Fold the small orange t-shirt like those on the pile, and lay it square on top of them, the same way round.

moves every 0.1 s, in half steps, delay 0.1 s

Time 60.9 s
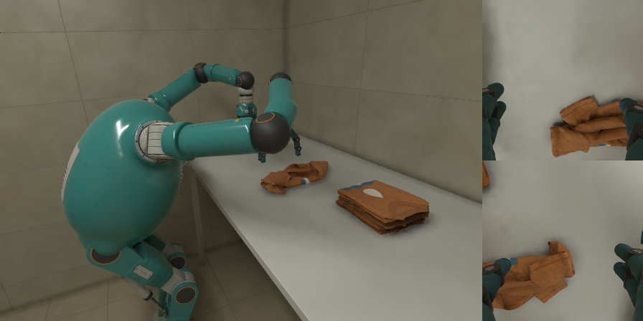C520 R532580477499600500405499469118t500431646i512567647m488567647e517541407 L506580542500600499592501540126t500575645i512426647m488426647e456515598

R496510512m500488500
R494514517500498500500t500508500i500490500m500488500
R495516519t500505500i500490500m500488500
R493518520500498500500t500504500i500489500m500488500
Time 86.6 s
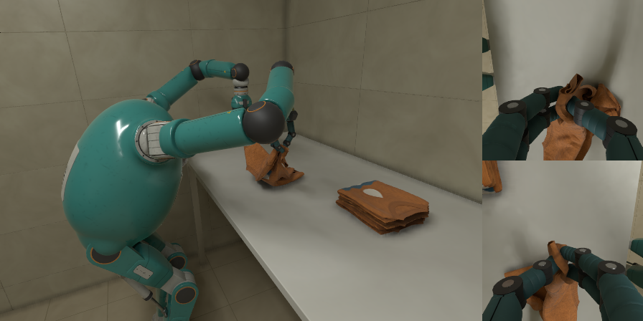C520 R533571472500600500408500460000t500491647i512505648m488508648e514534403 L501572545499600500592501540000t500510645i512496647m488496647e451511601

hold
hold
R500490504501500497500 L498492505501500497500
R498480507502500495500t500514494i500489495m500490496 L494484513502500495500
R497474510502500493500t500522488i500483491m500484492 L492476518502500495500
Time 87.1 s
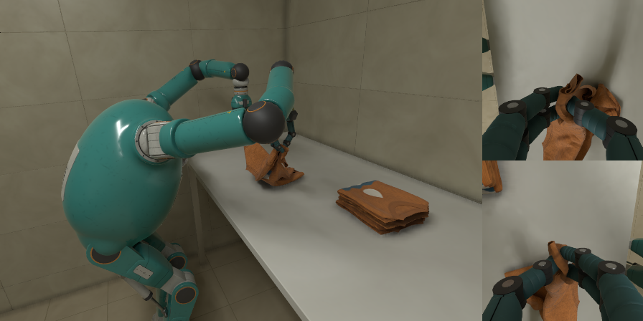C520 R533570472501600500408501460000t500491647i512505648m488508648e514534403 L501571546500600500592500540000t500510645i512496647m488496647e451511601

R497472510502500493500t500529482i500477487m500478488 L493474520502500493500
R498470511503500492500 L493472520503500492500
R496468512505500490500i500477487e497484503 L494470522505500491500
R496466512505500490500e498482505 L494468522505500491500
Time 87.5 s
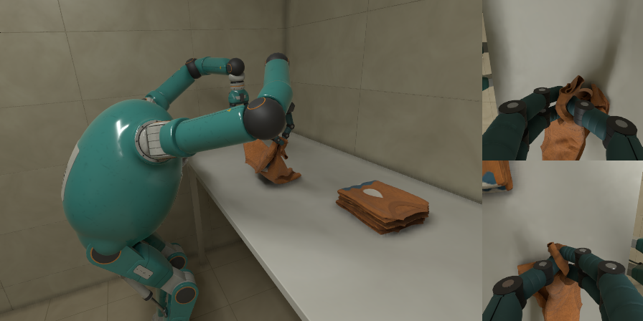C520 R532564474506600502408506460000t500492647i512504648m488507647e514532405 L499566550505600502591495540000t500510645i512496647m488496647e446509604

R496464512505500490500e498484507 L490466523505500491500
R497462514505500490500 L491464525505500490500
R496462512505500490500 L492464524505500490500
R497458514505500490500e497476508 L494460524505500490500
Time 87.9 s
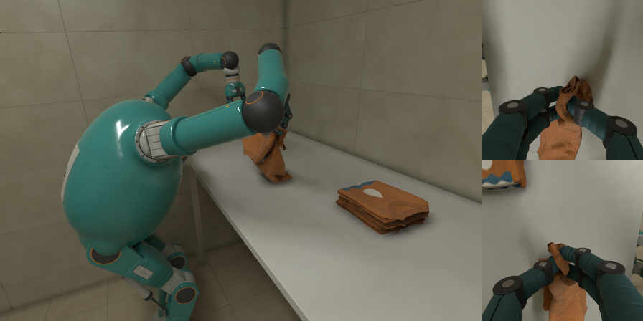C520 R532557477514599506409515460000t500492647i512504648m488507647e514528406 L498559555512599506591487540000t500510645i512496647m488496647e440506607

R499458513506500489500e493474505 L494460522505500490500
R499458513506500487500e494476507 L492458523505500490500
R498458511506500487500e497482508 L492460523506500489500
R496456512505500485500e493476505 L495458521508500486500
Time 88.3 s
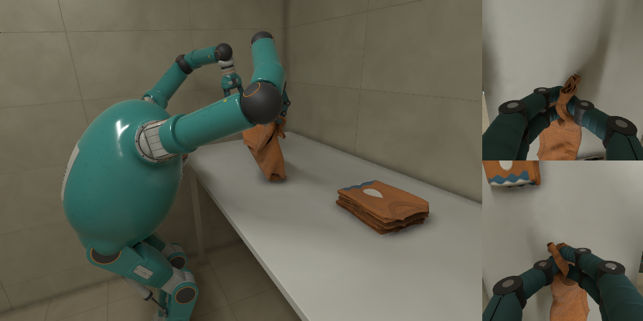C520 R532547480523597510411525461000t500492647i512504648m488507647e513523408 L497550560520598509589478539000t500510645i512496647m488497647e434504609

R496458512507500484500e488472503 L497456519507500484500
R498458511507500484500e491476504 L494454517507500484500
R497458510507500484500 L495458519507500484500
R498458511507500484500 L497458519507502484500e483504511
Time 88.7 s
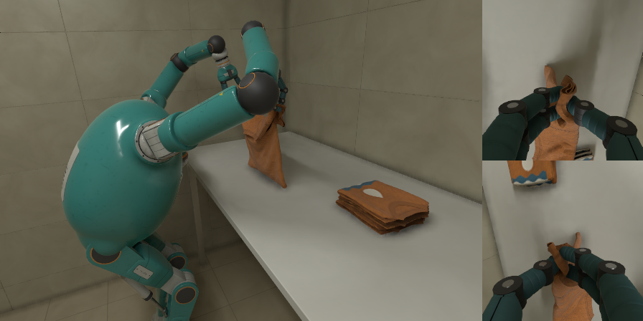C520 R531538483533593514415536463000t500492647i512504648m488507647e511518409 L496540565531594514586466538000t500510645i512496647m488497647e428502610

R500460511508500486500 L496458517507500484500e487506510
R500460511506500487500 L498458516507500484500
R497462510506500487500e491480504 L497458514507500484500
R499464509506500487500e484474498 L497460514508500486500
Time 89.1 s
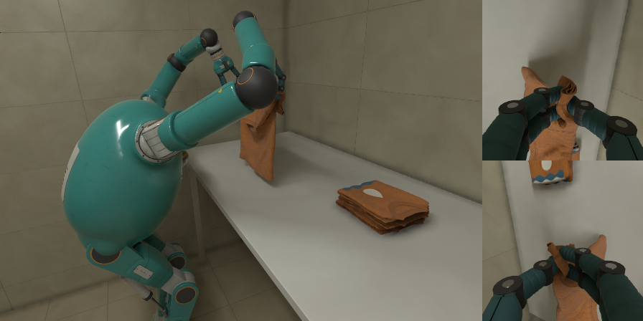C520 R531529486543588518419547465000t500492647i512504648m488507647e511515411 L495530569542589518582454535000t500510645i512496647m488497647e424502612

R498464507506500487500 L498462511508500486500
R500468506506500487500 L500464511506500487500e493500503
R501470508506500487500 L500468511506500487500e500506504
R500472506505500490500 L499470509505500490500e497504503
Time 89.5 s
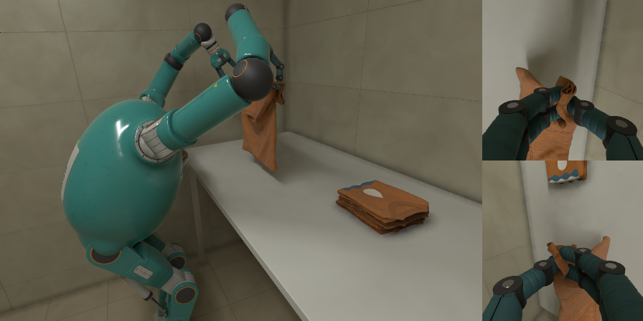C520 R531521487552583522424556467000t500492647i512504648m488507647e508511411 L495522572551583522576444533000t500510645i512496647m488497647e421501612

R500474504505500490500 L498472507505500490500
R500478504505500491500 L500472506505500490500
R500480504503500492500 L500476504503500492500
hold
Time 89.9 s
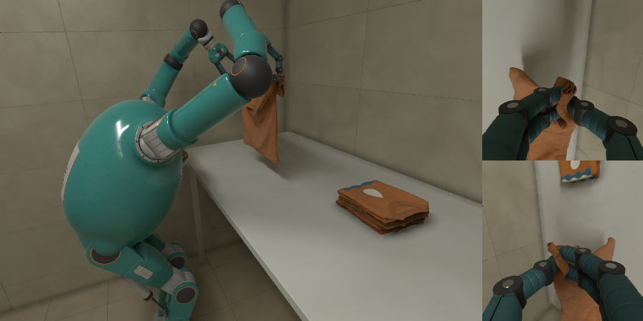C520 R532515489558578525429563469000t500492647i512504648m488507647e508510412 L495515573557578525572437531000t500510645i512496647m488497647e420501613

L501496502501500497500
R500500500
hold
hold
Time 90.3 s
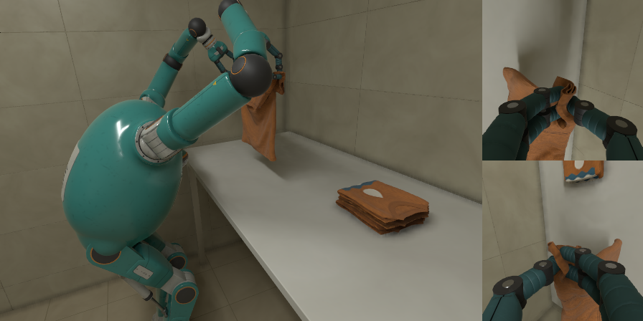C520 R532514489559577525430564469000t500492647i512504648m488507647e508509413 L495514574559576526570436530000t500510645i512496647m488497647e419501613

hold
hold
hold
hold
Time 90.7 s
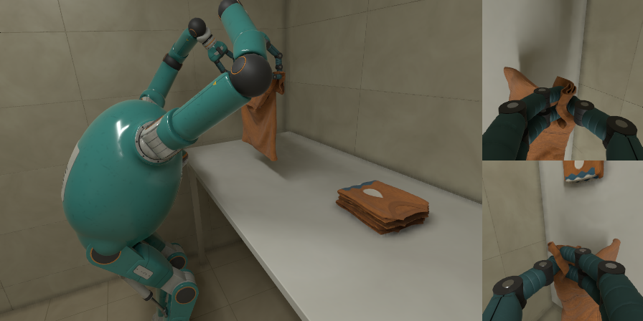C520 R532514489559577525430564469000t500492647i512504648m488507647e508509413 L495514574559576526570436530000t500510645i512496647m488497647e419501613

hold
hold
hold
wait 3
R497500497501502502500 L507500502500502500500
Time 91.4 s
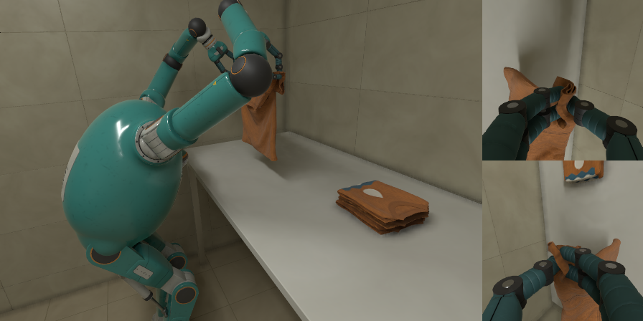C520 R532514489559577525430564469000t500492647i512504648m488507647e508509413 L495514574559576526570436530000t500510645i512496647m488497647e419501613

R494500496503504503500 L514500503503504501500
R491500495504506505500 L519502503504506500500
R491500493504508505500 L521502505504508500500
R489500494504510505500 L524500506506508500500
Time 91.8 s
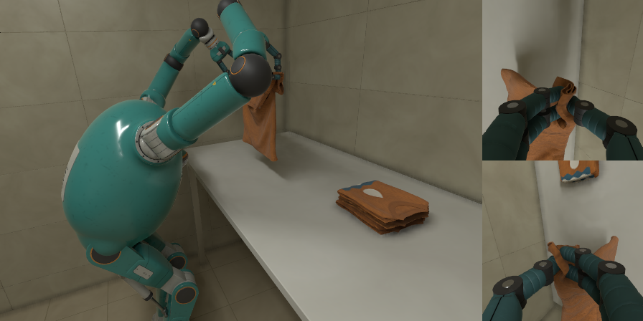C520 R530514488558578525427563473000t500492647i512504648m488507647e508509412 L498514574560576525572435527000t500510645i512496647m488497647e421501613

R486500492504510505500 L528500506506510500500
R486502492505510507500 L532502505506512500500
R487502490507512508500 L534502504506512500500
R486502491507512508500 L534502506508512499500
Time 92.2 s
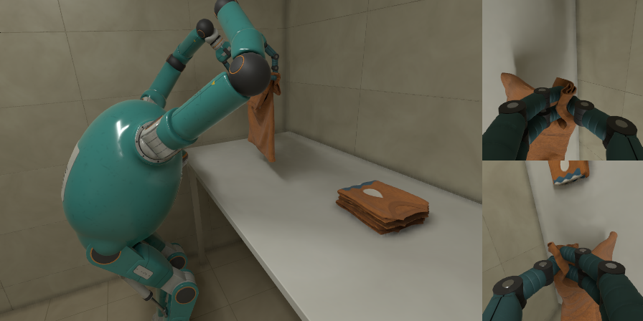C520 R527514487556579523423561481000t500492647i512504648m488507647e507509412 L505514576561575524573434518000t500510645i512496647m488497647e423502612

R484502491507514508500 L536502505508512499500
R484502491507514508500 L539502502509512501500
R483502489506514510500 L541504501509514501500
R482504488508516510500 L541504501510516498500
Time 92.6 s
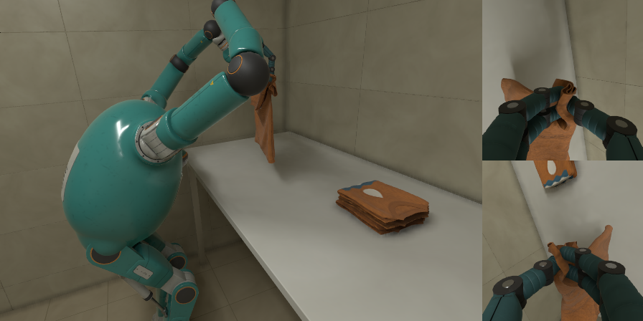C520 R524515484554581522418556493000t500492647i512504648m488506647e506508411 L513515576563574523575434507000t500510645i512496647m488497647e428503611

R481504490508516510500 L542504498510516498500
R481502490508518510500 L544504498511516500500e520500490
R481504490509518512500 L545504495511518500500
R483506489509518512500 L543504496511518500500
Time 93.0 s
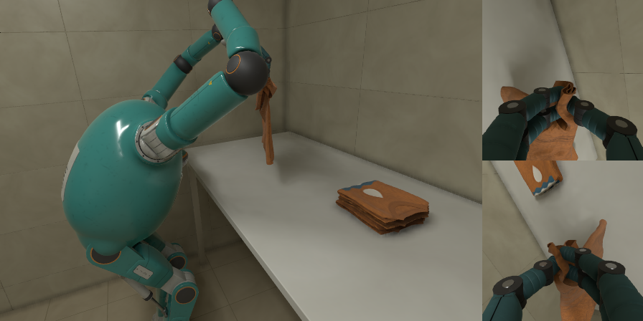C520 R520515482550584521414550508000t500492647i512504648m488506647e506508410 L523516576566572520575434492000t500510645i512496647m488497647e432504610

R483504489509518512500 L545504493511518500500
R481504490511518511500 L544504491511518500500
R482504492511518511500e491496488 L542506488511518500500
R480504493511518511500e489496489 L544506485512518497500
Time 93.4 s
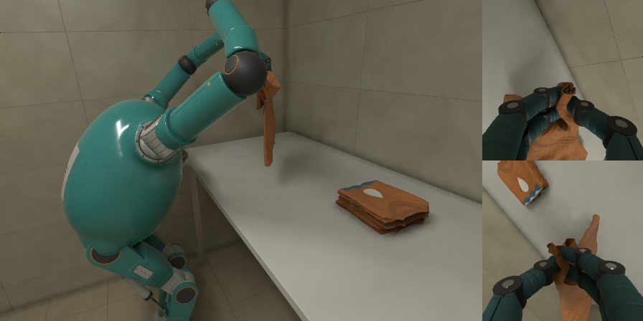C520 R516517480546586520412541523000t500492647i512504648m488506647e505508408 L532517574568571517573436477000t500510645i512496647m488497647e438505607

R479506495511520511500 L545506484514518497500
R478506498511520513500 L547508482513518499500
R476506499511518513500 L548504479512518497500
R473508502513518512500 L549508477514518497500
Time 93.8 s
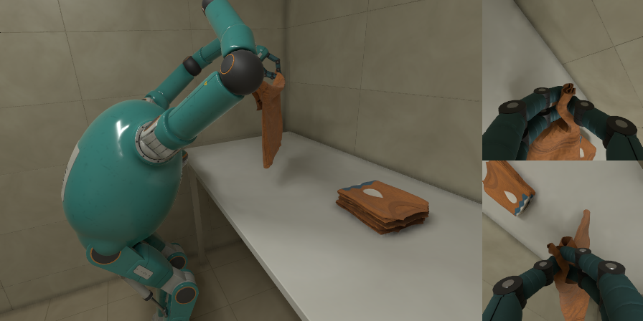C520 R511518479541589521413531539000t500492647i512504648m488506647e503507407 L543518570571569514568438461000t500510645i512496647m488497647e444506603

R472508505513520510500 L548508475514518497500
R472508506511520511500 L547508473512518497500
R473508508511518513500 L547508473513518499500
R477510511511518513500 L546510469513518499500
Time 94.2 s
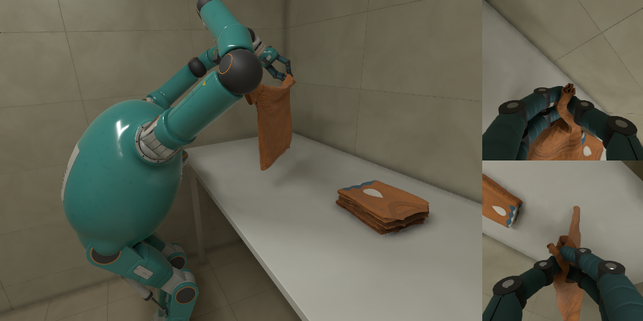C520 R505520480537590524418519554000t500492647i512504648m488506647e502507406 L553520564573567510561442446000t500510645i512496647m488497647e451508598

R477510511511518513500 L543510468512516497500
R477510513511518511500 L539510468512516497500
R478510515513516510500 L535510469514518497500
R482510514511516511500 L531512469512518497500
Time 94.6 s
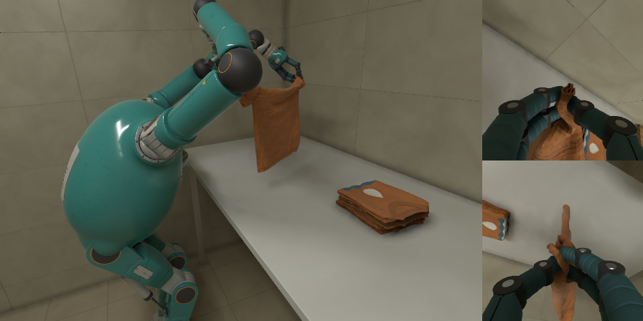C520 R499522483533591527425507566000t500492647i512504648m488506646e502506406 L562522557575566507553447434000t500510645i512496647m488497647e458510591

R484510515511518511500 L526512468512516497500
R485512517509516512500 L524512467513514499500e515498473
R485514517505516513500 L523512470513512501500
R487514516503514514500 L519512471513512501500
